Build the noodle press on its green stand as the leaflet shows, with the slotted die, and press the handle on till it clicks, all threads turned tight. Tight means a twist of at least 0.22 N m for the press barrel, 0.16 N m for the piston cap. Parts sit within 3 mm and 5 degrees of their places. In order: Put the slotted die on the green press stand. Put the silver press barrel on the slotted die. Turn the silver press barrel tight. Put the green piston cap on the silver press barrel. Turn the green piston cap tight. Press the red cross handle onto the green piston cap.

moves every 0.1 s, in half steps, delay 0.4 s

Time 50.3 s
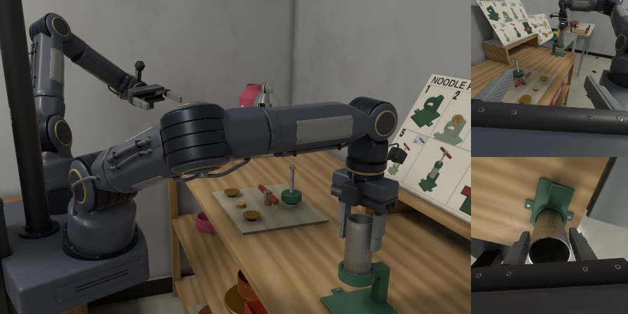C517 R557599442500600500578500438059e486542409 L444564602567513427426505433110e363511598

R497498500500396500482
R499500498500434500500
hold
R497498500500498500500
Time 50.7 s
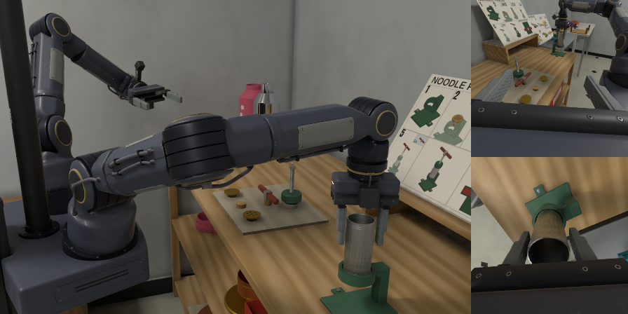C517 R557599442500600500599500516059e487546407 L444564602567513427426505433110e363511598

hold
hold
hold
hold
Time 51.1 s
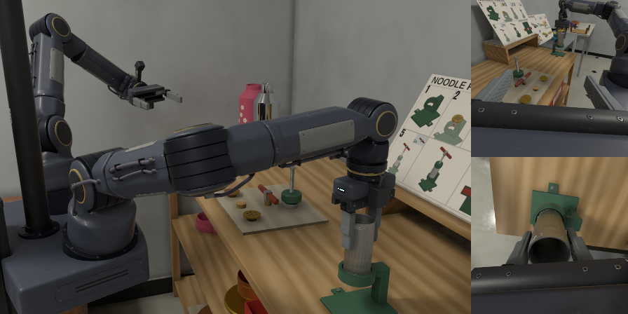C517 R557599442500600500585500553050e487547407 L444564602567513427426505433110e363511598

R498496501500544500500
R498496501500588500500
R498496501500604500500e497486505
R498496501500606500500
R498496501500606500500
R498496501500606500500
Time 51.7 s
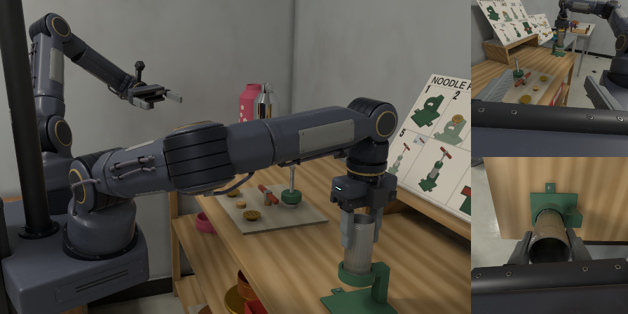C517 R557600442500600500597500523050e487546407 L444564602567513427426505433110e363511598

R498496501500606500500
R500496500500604500500e499484508
R500496500500604500500
R500496500500606500500
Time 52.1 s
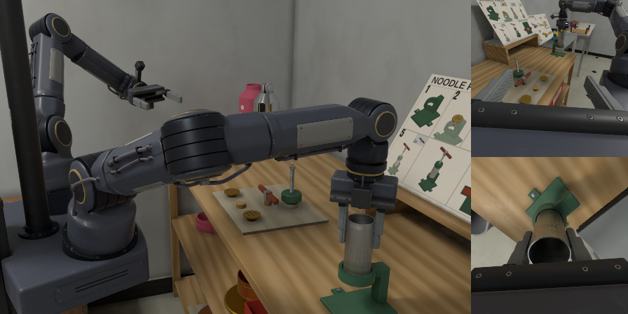C517 R557600442500600500584500446050e486542409 L444564602567513427426505433110e363511598

R500496500500606500500
R500496500500606500500e499482511
R500496500500606500500
R500496500500606500500
